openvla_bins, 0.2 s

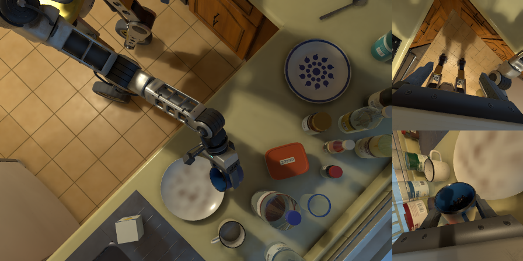R 87 134 957, 25 73 63, -59 -40 70, 73. L -56 -369 784, 0 12 99, -31 94 -11, 110. Camera 1046, 0 -12 -99

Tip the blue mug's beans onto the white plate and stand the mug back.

127 129 131 138 144 128 147 128 128 128 128 128 128 255
